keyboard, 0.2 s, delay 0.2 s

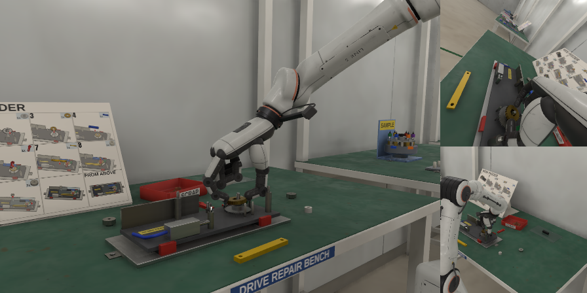R 37 214 767, -2 100 -2, -96 -2 -28, 19, tips 24 39 154, 24 95 156, 9 64 89, -14 61 79, -31 60 72. Camera 259, 0 12 99, 100 0 0

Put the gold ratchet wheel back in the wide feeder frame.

> d1 w1 e4 x17
